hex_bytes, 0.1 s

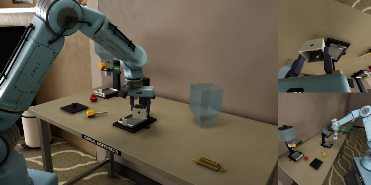R -21 351 893, 0 100 0, -98 0 19, 50. Base. Camera 1202, 0 31 95, 100 0 0

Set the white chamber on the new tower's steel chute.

7998957178057FE8966F2800800800
